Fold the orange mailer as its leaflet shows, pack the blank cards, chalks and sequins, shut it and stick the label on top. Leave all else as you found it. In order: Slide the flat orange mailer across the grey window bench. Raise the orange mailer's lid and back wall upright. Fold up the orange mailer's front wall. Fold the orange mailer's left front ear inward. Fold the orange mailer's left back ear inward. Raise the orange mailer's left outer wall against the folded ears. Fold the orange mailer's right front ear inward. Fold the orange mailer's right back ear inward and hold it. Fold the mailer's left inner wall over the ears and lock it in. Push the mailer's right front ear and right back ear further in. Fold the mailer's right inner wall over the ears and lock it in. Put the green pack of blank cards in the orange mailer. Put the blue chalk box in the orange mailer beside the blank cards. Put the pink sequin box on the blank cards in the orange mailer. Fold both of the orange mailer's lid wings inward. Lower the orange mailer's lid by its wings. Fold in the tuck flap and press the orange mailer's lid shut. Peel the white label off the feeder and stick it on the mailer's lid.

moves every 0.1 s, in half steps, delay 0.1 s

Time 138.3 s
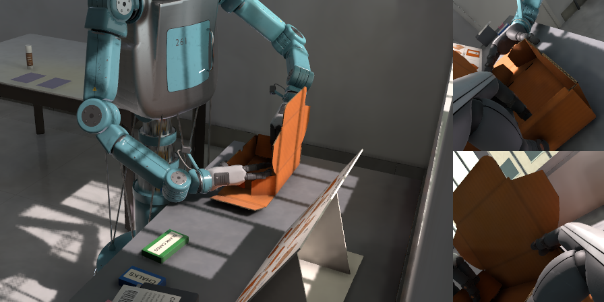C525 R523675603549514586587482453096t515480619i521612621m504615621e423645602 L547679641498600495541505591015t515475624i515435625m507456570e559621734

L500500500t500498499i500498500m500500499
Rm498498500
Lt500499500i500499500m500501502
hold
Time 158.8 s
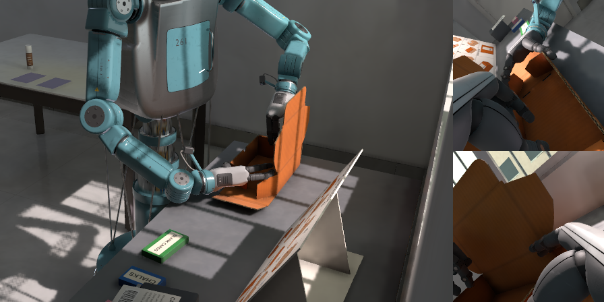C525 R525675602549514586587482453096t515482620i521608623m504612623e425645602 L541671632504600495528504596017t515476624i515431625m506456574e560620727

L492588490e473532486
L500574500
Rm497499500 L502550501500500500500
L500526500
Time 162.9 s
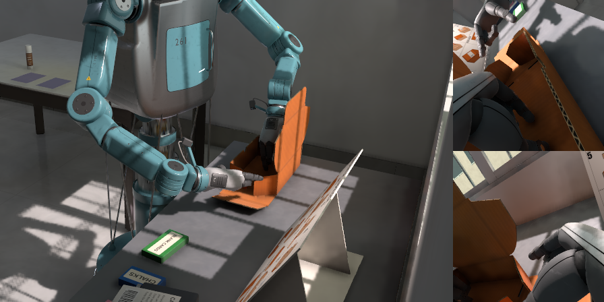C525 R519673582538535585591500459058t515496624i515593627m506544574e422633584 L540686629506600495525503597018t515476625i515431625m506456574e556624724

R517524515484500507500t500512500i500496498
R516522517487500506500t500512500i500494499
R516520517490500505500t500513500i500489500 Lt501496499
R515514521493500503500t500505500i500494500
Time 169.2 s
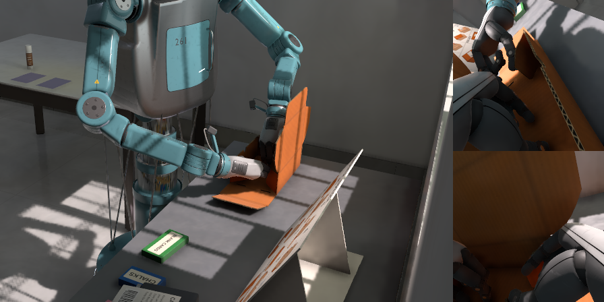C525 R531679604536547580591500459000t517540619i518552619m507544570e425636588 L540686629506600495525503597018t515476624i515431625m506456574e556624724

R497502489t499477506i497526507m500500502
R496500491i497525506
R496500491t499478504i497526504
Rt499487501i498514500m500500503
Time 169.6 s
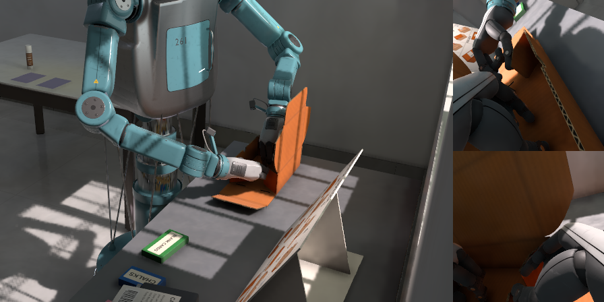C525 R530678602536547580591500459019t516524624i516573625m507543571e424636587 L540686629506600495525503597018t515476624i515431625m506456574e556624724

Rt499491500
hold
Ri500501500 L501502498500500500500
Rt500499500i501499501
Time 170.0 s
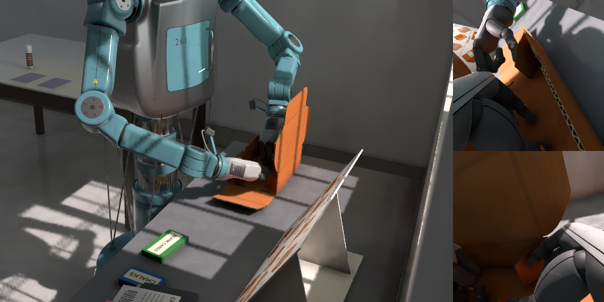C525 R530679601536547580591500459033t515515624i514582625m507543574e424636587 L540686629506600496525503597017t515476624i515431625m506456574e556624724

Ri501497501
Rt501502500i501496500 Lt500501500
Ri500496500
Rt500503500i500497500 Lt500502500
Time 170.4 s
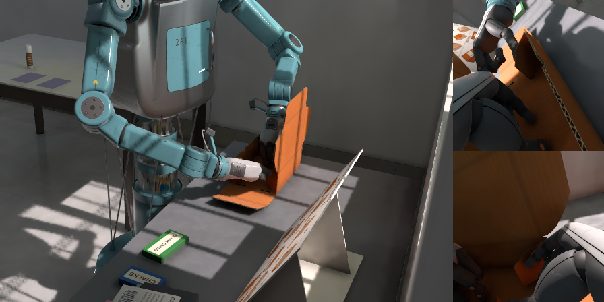C525 R530679601536547580591500459031t515515624i515578626m507543574e424635587 L540686629506600495525503597015t516474624i515431625m506456574e556624723

Ri500498500 Lt500503500
Rt500502500i500498500
R500500500
R498500499 Lt500502501
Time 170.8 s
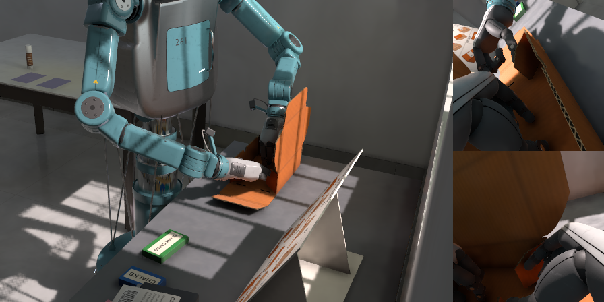C525 R530679601536547580591500459027t515518624i515575626m507543574e424635587 L540686629506600495525503597017t515475624i515431625m506456574e556624724

R496500495
R495502492 Lt500502501
R496502491
R496500491 Lt499503500
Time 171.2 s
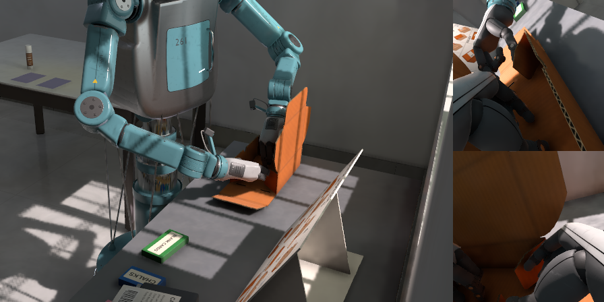C525 R529679600536547580591500459026t515518624i515575626m507543574e424635587 L540686629506600495525503597017t515476625i515431625m506456574e556624724

R492500479
R483500459
R475494445498496499500
R471484440494492499500
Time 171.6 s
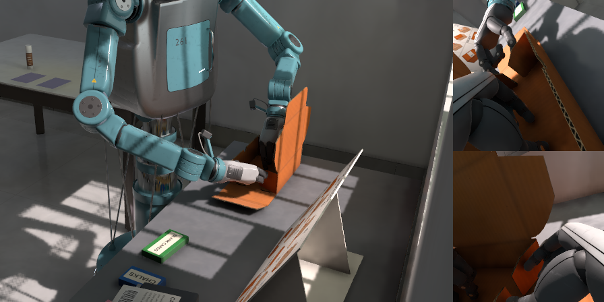C525 R527678594536547581591500459026t515518624i515575626m507543574e423634586 L540686629506600495525503597018t515476624i515431625m506456574e556624724

R467468438488486497500
R464454440482480496500
R470456449477476491500
R478470463477476488500
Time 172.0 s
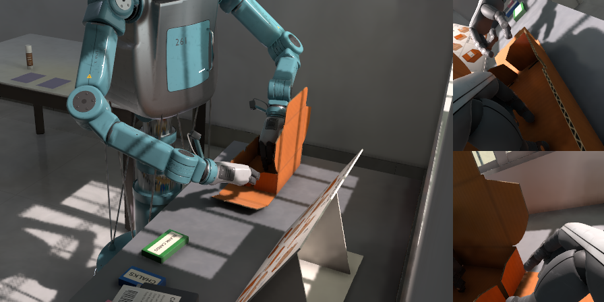C525 R519671582528555579595493470026t515518624i515575626m507543574e421628580 L540686629506600495525503597018t515476624i515431625m506456574e556624724

R487484476476478485500
R490492485474480484500
R495496490474480482500
R495498492474480482500 Lt500502501
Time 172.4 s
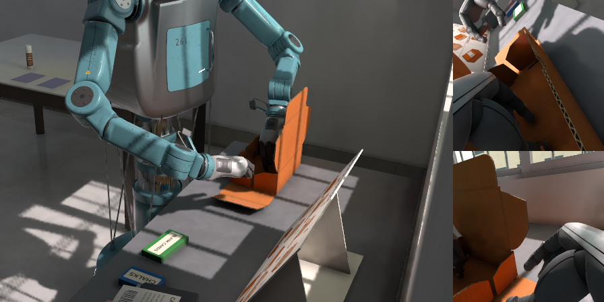C525 R516669577523566572597479488026t515518624i515575626m507543574e423627578 L540686629506600495525503597018t515476624i515431625m506456574e556624724

R495498492474480482500e504492493
R495498492474482484500
R495498492474482484500
R495500492474480482500
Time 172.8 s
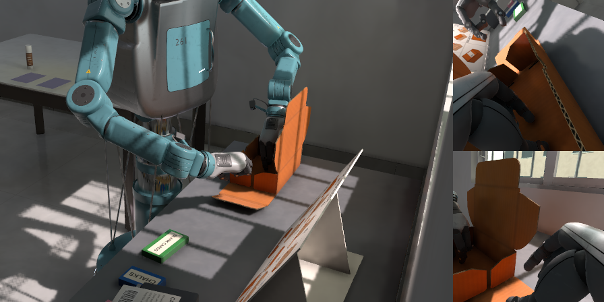C525 R515669575523575562594467506026t515518624i515575626m507543574e423626577 L540686629506600495525503597018t515476625i515431625m506456574e556624724

R494500491474480482500
R494500491475482483500
R494500491475482483500 Lt500503500
R495500490474482482500
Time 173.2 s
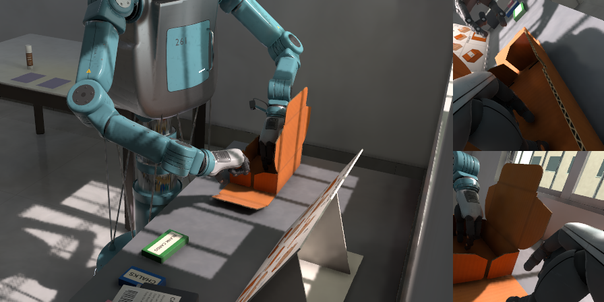C525 R514669573525583550587458526026t515518624i515575626m507543574e424626577 L540686629506600495525503597018t515476625i515431625m506456574e556624724

R494500491474480482500
R494500491475480483500
R494500491474482484500
R495500492473482483500
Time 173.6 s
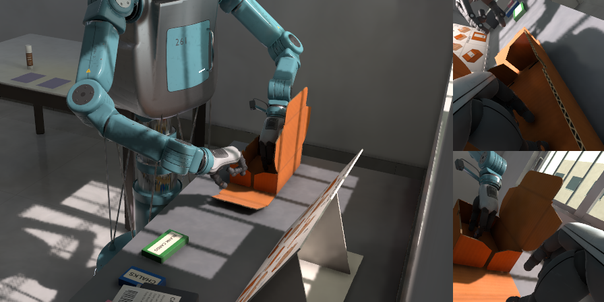C525 R512669570530587538576454545026t515518624i515575626m507543574e424625576 L540686629506600495525503597018t515476624i515431625m506456574e556624724

R494502491474480482500
R494502491475480483500
R494502494482486487500 Lt500502500
R498500496490494494500
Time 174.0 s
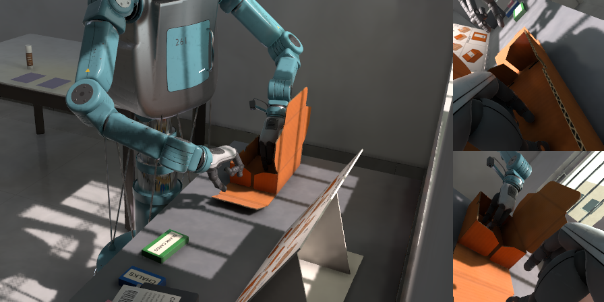C525 R511669568537589526563455563026t515518624i515575626m507543574e423625576 L540686629506600495525503597018t515477624i515431625m506456574e556624724

hold
hold
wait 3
R499498502
hold
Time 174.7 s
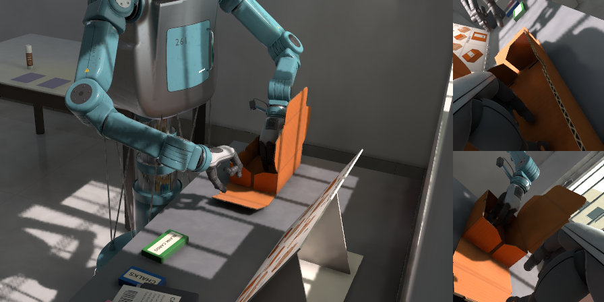C525 R511669568538589524562456565026t515518624i515575626m507543574e423625576 L540686629506600495525503597018t515476624i515431625m506456574e556624724

hold
R500506500
R502534504 L502506501t500502501
R502564508 L502510501
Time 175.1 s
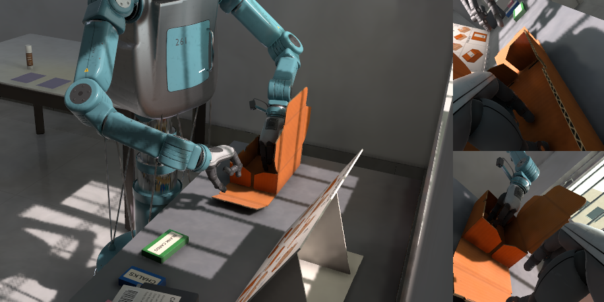C525 R511669568538589524562456565026t515518624i515575626m507543574e423625576 L540686629506600495525503597018t515476624i515431625m506456574e556624724

R500570507 L499514502
R502560504 L501518503
R508538514 L501518503
R514516527e499506506
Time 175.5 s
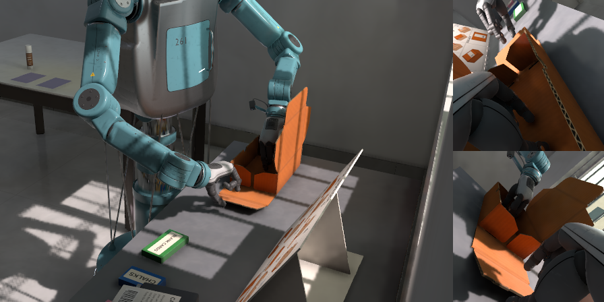C525 R512683569538589524562456565026t515518624i515575626m507543574e428630580 L540686629506600495525503597018t515477625i515431625m506456574e556624723

R515498530 Lt500501500
R513484524
R509468520
R507452516
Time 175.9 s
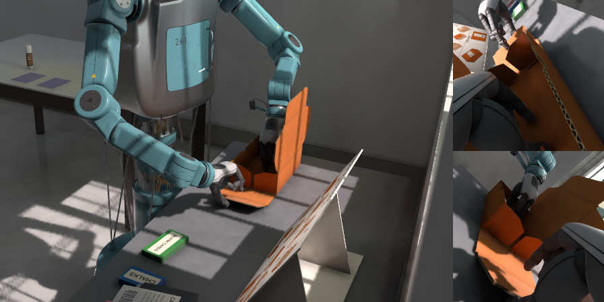C525 R514682575538589524562456565026t515518624i515575626m507543574e427630581 L540686629506600496525502597018t515477624i515431625m506456574e556624723

R510444518t500501500 Lt500500501
R512440523
R517438534
R521438543499500502500
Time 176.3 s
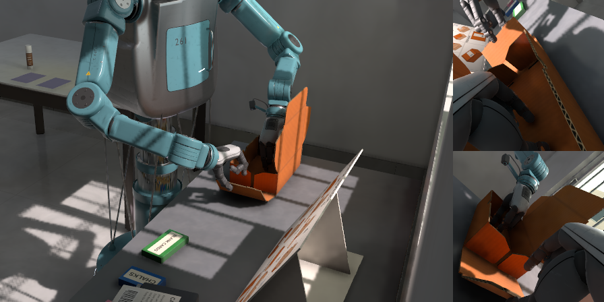C525 R516670580538590524562457565027t515517624i515575626m507543574e422627578 L540686629506600496525502597018t515477625i515431625m506456574e556624723

R528444554494500506500t500502500
R531452561492502509500t501502500 Lt500499500
R534464567491502511500t501503500
R533472565491502511500e530490490
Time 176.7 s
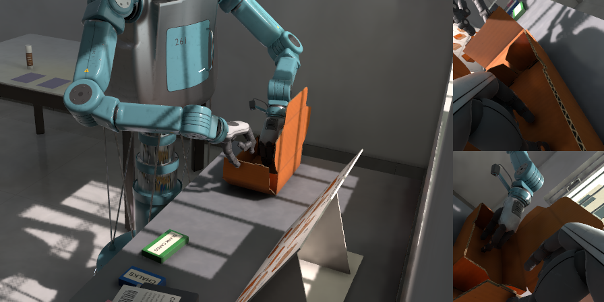C525 R521659591534592519565463567027t515517624i515575626m507543574e423625576 L540686629507600496525502597018t515477625i515431625m506456574e556624723

R522484544493500508500e521492492
L501518503
hold
hold
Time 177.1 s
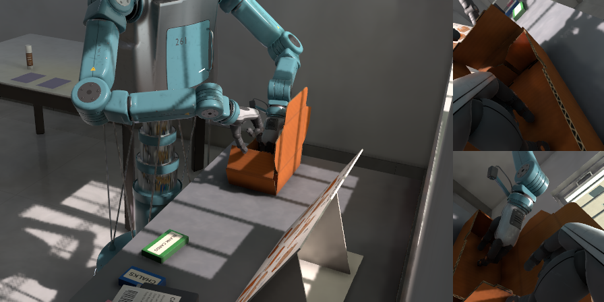C525 R525656598529594515566469568025t515519624i515575626m507543574e426624575 L540686629507600496525502597018t515477624i515431625m506456574e556624723

hold
R500504493501500498500 Lt500499500
R483518459507500492500
R466530421512498488500
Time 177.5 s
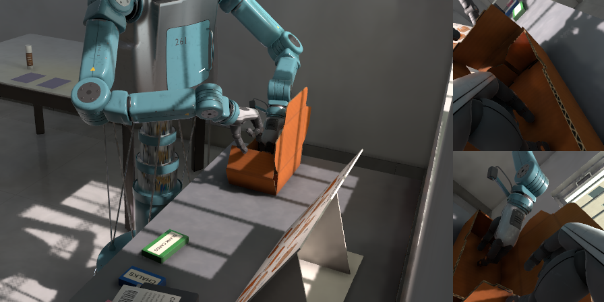C525 R524657597530594516566467568025t515519624i515575626m507543574e425624575 L540686629507600496525502597018t515477624i515431625m506456574e556624723

R455520400508496491500 Lt500499500
R455502398500494493500
R458508400496492495500t500499500
R459526402496490495500
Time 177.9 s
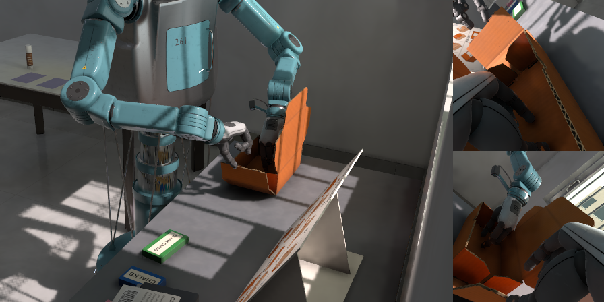C525 R515659578536591520561460569024t515520624i515575626m507543574e420622574 L540687629507600496525502597018t515477624i515431625m506456574e556624723

R462546404497490493500
R469556413499490495500 Lt501498501
R483540447499492497500
R495516481
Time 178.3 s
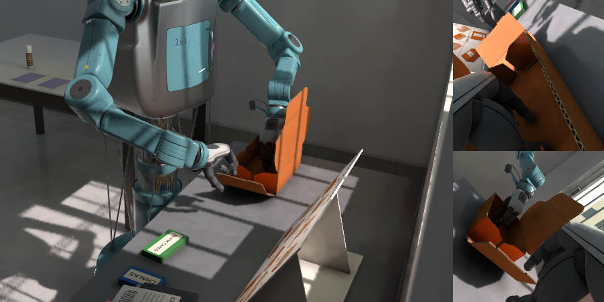C525 R507668559539589522554458573026t515519624i515575626m507543574e427622573 L540686629507600496525502597018t515477624i515431625m506456574e556624723

hold
Lt500498500
hold
hold
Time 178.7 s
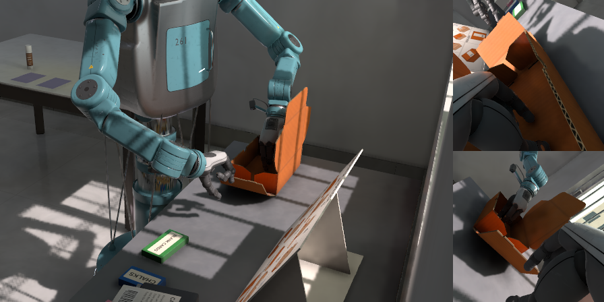C525 R507669559539590522553459574026t515519624i515575626m507543574e428621573 L540686629507600496525502597018t515476625i515431625m506456574e556624723

hold
R501504498
hold
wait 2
R512528507506498494500t500505500i500494500
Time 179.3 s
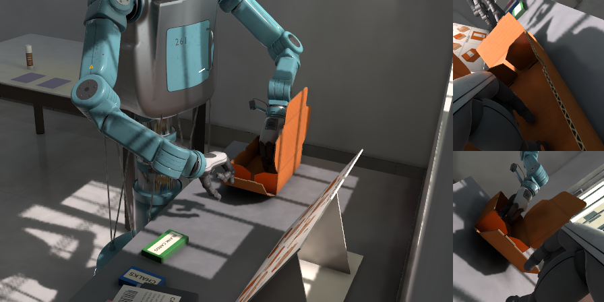C525 R507669559539590522553459574026t515519624i515575626m507543574e428621573 L540686629507600496525502597018t515476625i515431625m506456574e556624723

R522552518512494491500
R529552534517494487500t500505500i500494500
R529528545517494487500t500501500i500498500
R527498552514492488500t500508498i501490497m500500499
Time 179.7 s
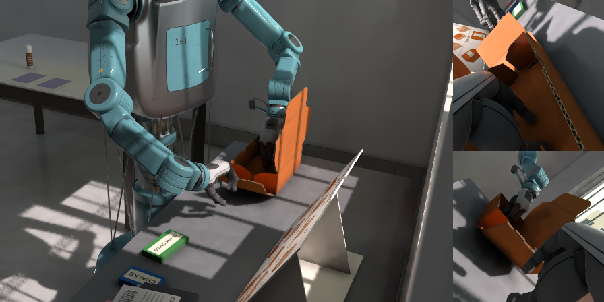C525 R511677564544584531547449571018t515524624i515569626m507543574e438625577 L540686629507600496525502597018t515476625i515431625m506456574e556624723

R527474552513488489500t500501500i500499500m499500500 Lt500498499
R528464550514488492500t500504499i501495499
R529464553515488495500t501511497i502490497m500500497e509504505
R529468553513488498500t500499501i500503501m500500501
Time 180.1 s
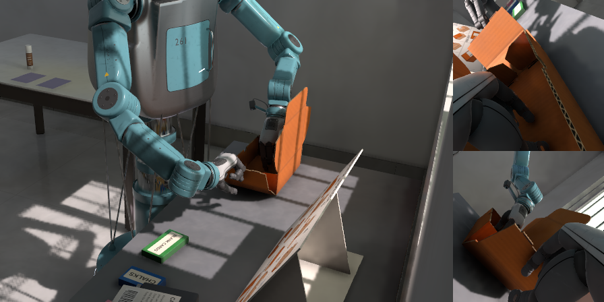C525 R517672575547577543538439569010t515528624i516563625m506543574e440627580 L540687629507600496525502597018t515477624i515431625m506456574e556624723

R527474552512488500500i498508502
R528482550510488503500i498511502
R526490549507488504500i498508501 Lt501498501
R524496545502488508500
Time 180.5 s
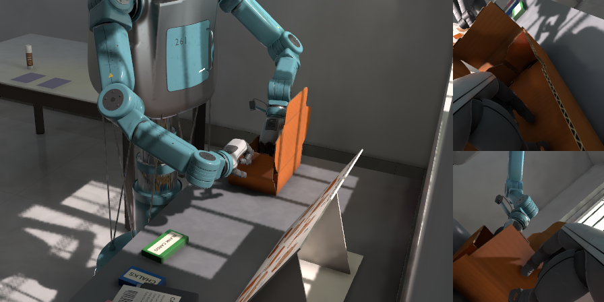C525 R523667586542574552533434568013t515526625i515566625m506543575e444628582 L540687629507600496525502597018t515477624i515431625m506456574e556624723

R523502542495488511500
R522508537486488515500
R521512531479488520500
R516520524477492523500
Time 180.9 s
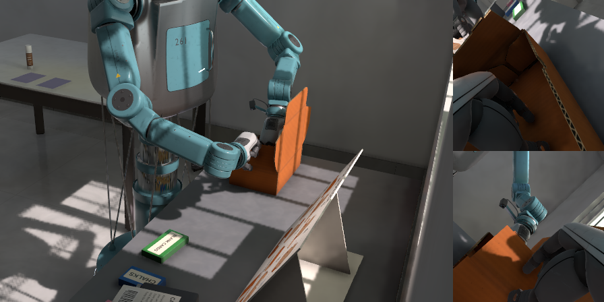C525 R527667595531580551532441574016t515526625i514571626m506543575e448627582 L540686629507600496525502597018t515476624i515431625m506456574e556624723

R514528520478496521500i500500499
R510532515481498516500i500499500 Lt500498500
R506534509482500510500
R502534504484500507500i501498500
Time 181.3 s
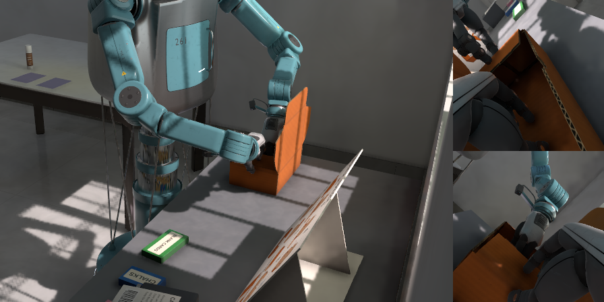C525 R528673598517590539537457583016t515526625i515570626m506543575e451627583 L540686629507600496525502597018t515476624i515431625m506456574e556624723

R502532501487500506500
R500532500491500504500
R499530497i500498500
R498522496499500502500i500497500
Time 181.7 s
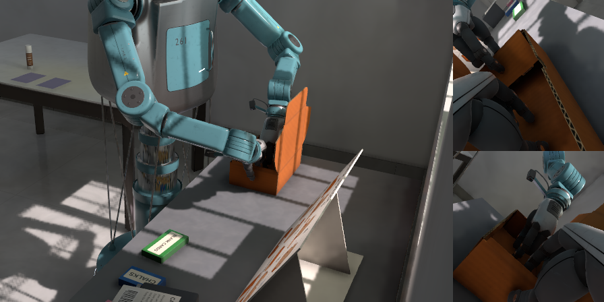C525 R529678599515594532538465586016t515525625i515569626m506543573e452627584 L540686629507600496525502597017t515476624i515431625m506456574e556624723

Rt500501499
Ri500497499
Ri500497499m500500503
Lt501498501
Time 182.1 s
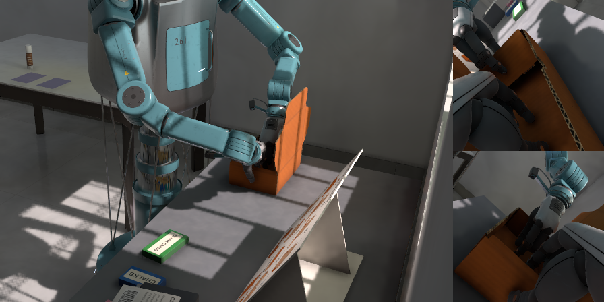C525 R529679598515594531538465586016t515525624i515568625m506544571e452627584 L540687629507600496525502597017t515476624i515431625m506456574e556624723

Rt500502500i500497500
Rt500509498i501491498m500500502
R498512499t501517496i502484496m500500499
R498504499502500501500i502485495m500500497
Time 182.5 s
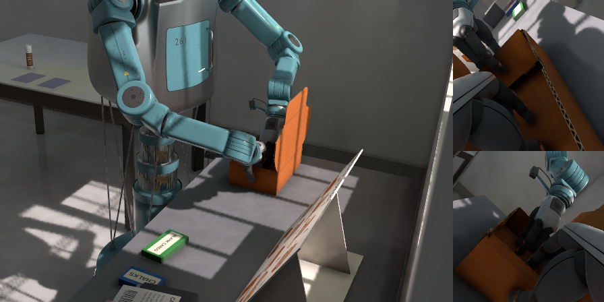C525 R529679598515594531538466586014t515527624i515566625m506544570e452627584 L540686629507600496525502597017t515476625i515431625m506456574e556624723

R497496498504500500500t501513497i501489497m500500497
R498488499505500499500t501508498i501496499m500500497e494496491 Lt501499499
R502482501507500497500t502503499i500501500m500500497
R504488505t501502500i499503501m500500497 Lt501498499
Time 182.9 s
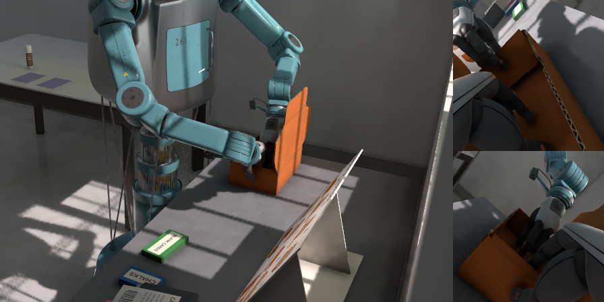C525 R528677598515593533538464585008t515529624i516560624m506545567e451627582 L540686629507600496525502597018t515477625i515431625m506456574e556624723

R504498505t500502500i499503501
R504506505t501502500i500502501m500499501
R503512502t501502499m500499503
R502518501i500501500m500499504
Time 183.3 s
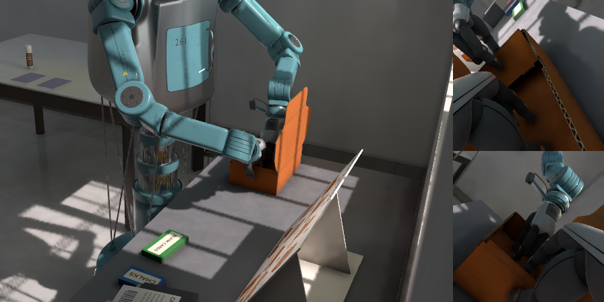C525 R529677599516593534537463585014t516526625i515565625m506544565e451627583 L540687629507600496525502597018t515477624i515431625m506456574e556624723

R502520501t500502500m500500504
R502520501
R502518501t500504500i500497500m500500502 Lt501498501
Rt500505499i500496499m500500501
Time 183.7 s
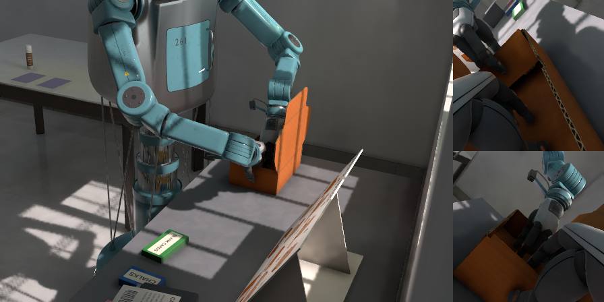C525 R529679599516593534537462585015t516525625i515567625m507544569e452627584 L540687629507600496525502597018t515476624i515431625m506456574e556624723

Rt500504499i500497499
Rt500503499i500499499
Lt501498500
Rt500507499i501497500
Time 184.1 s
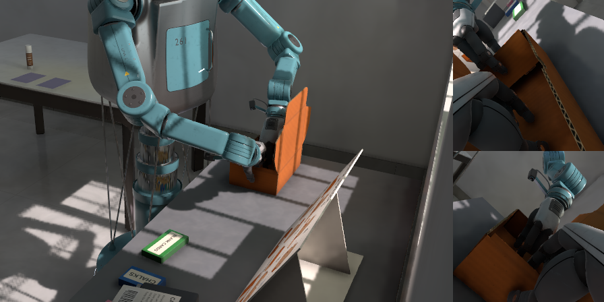C525 R529679599516593534537463585015t516525624i515566625m507544568e452627584 L540686629507600496525502597018t515476625i515431625m506456574e556624723

R501514503498500503500t500511498i501492499m500500501
R501514503491500506500t501518496i502485496m500500499
R501514505489500507500t501516496i502487496m500500498
R501516505487500506500t500511498i500496499m500500498
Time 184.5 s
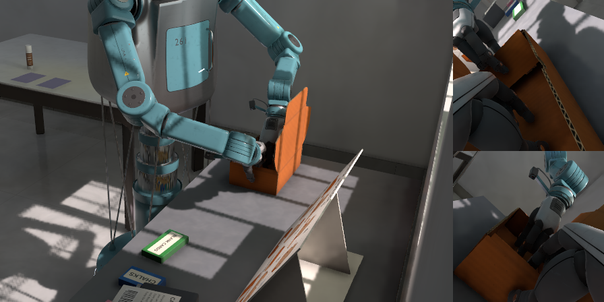C525 R529679599514594530538467586010t516527624i516559624m507545567e451627583 L540686629507600496525502597018t515476625i515431625m506456574e556624723

R503516507489500507500t500507499i499503501m500500498
R503516507489500507500t500505499i499505501m500500498
R503518507489500507500t500503499i500505501m500499500
R501518505490500505500t500503500i500503501m500499502
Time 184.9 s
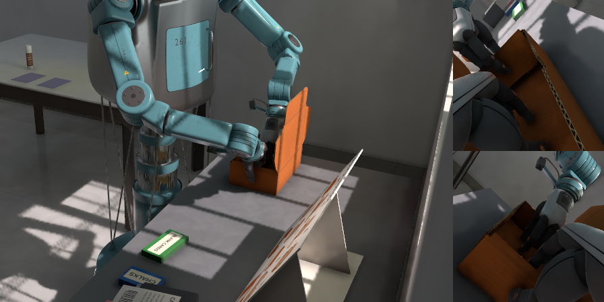C525 R529680599510597521539477589012t516527624i516563624m507545563e451626582 L540686629507600496525502597018t515476624i515431625m506456574e556624723

R500518504493500503500t500502500m500499505
R500518504495500504500i499501500m500499506
Rt500502500m499499507
Ri500501500m499499508
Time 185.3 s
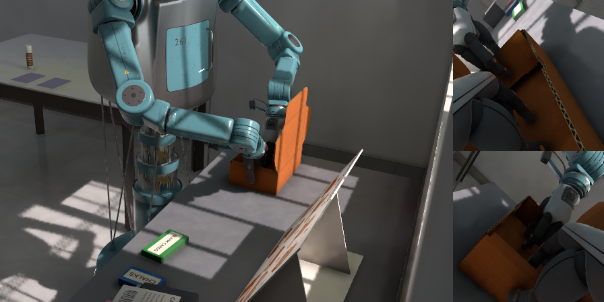C525 R529680599508598515540483590014t516526625i515566625m507544562e451626582 L540686629507600496525502597018t515476624i515431625m506456574e556624723

Rt499502499
Rm500500509
hold
Rt500503500i500498500
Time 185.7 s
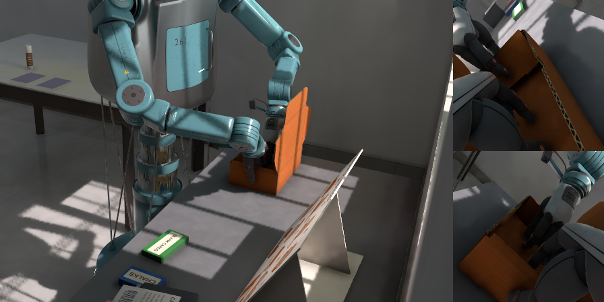C525 R529680599508598515540483590015t515525624i515567625m506543564e451626582 L540686629507600496525502597018t515476624i515431625m506456574e556624723

Rt500506499i500495499m500501507
Rt500508498i501493498m500501504
Rt500506499i501496499m500501503
Ri500498500
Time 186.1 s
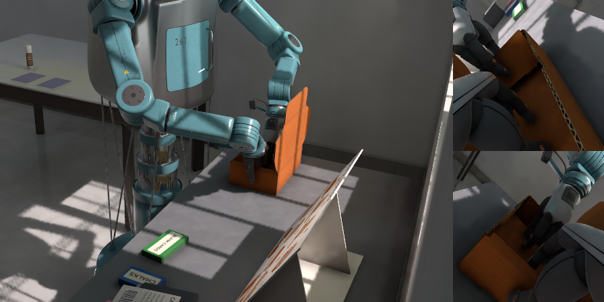C525 R529680599508598515540483590013t516526624i516564625m507544563e451626582 L540686629507600496525502597018t515476624i515431625m506456574e556624723

Rt500505499i499500500
R499514502503500502500t500504499m500500505
R498504499507500500500t500503500i500501500m500499506
R497494498514500497500m500499507
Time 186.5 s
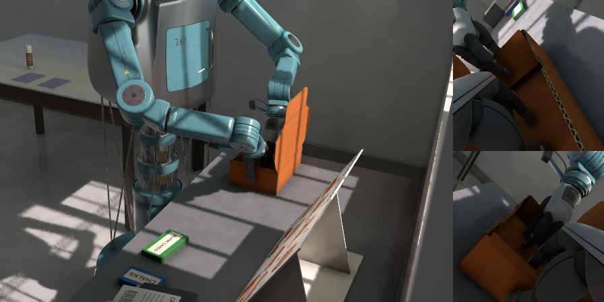C525 R529680599508598516540482590014t516525624i515565625m507544563e451626582 L540686629507600496525502597018t515476624i515431625m506456574e556624723

R498492496523500493500t500503500
R497494493531500488500m499500504
R498496492532500486500m499501503 Lt501498500
R498500492532500486500
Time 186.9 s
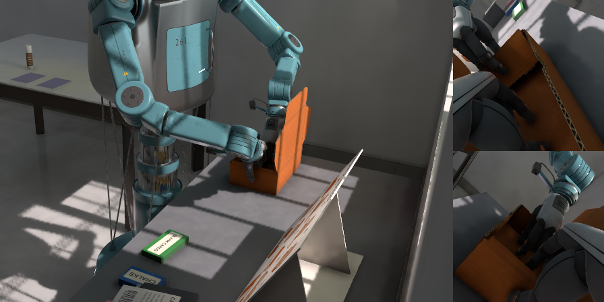C525 R529678599515593532538464585017t515524625i515567625m506543570e451627583 L540686629507600496525502597018t515476624i515431625m506456574e556624723

R498504492531498488500i500499500m500500502
R499506495528498489500t500504499
R499512497516500493500
R500518500
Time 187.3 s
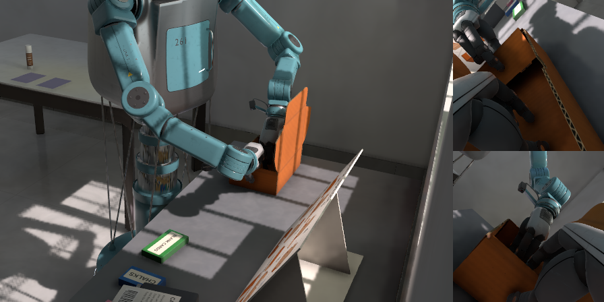C525 R528678598523583551534445576019t515522625i515568626m506544571e456627586 L540686629507600496525502597018t515476624i515431625m506456574e556624723

R502522504496500502500t500506499i500496499
R502526504491500506500t501509498i501491498m500500499
R501526505489500507500m500500498
R500526504486500508500t500508499m500500498
